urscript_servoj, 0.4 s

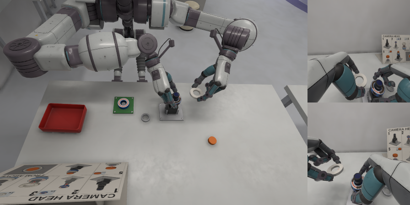R joints 130 20 -86 122 -134 79 -53, 643 228 126, 12 58 -81, 99 -16 3, 46, tips 21 13 153, 21 103 155, 9 54 93. L joints 75 80 -17 124 87 -64 57, 655 320 182, 8 -55 -83, -99 -10 -3, 30, tips 21 -23 153, 22 -93 155, 9 -56 79. Torso joints 277. Camera 1071 64 720, -56 10 -83, 6 100 8
servoj([2.2751, 0.3407, -1.5068, 2.1249, -2.3373, 1.3816, -0.9170]) # right
rq_move(157) # right
set_thumb([0.021, 0.013, 0.153]) # right
set_index([0.021, 0.103, 0.155]) # right
set_middle([0.009, 0.054, 0.093]) # right
servoj([1.3006, 1.3923, -0.2943, 2.1643, 1.5127, -1.1118, 0.9990]) # left
rq_move(190) # left
set_thumb([0.021, -0.023, 0.153]) # left
set_index([0.022, -0.093, 0.155]) # left
set_middle([0.009, -0.056, 0.079]) # left
set_torso([0.277])

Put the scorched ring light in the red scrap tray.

rq_move(178) # right
set_thumb([0.021, 0.019, 0.153]) # right
set_index([0.022, 0.095, 0.155]) # right
rq_move(223) # left
set_thumb([0.022, -0.041, 0.150]) # left
set_index([0.024, -0.075, 0.152]) # left
set_middle([0.009, -0.055, 0.079]) # left
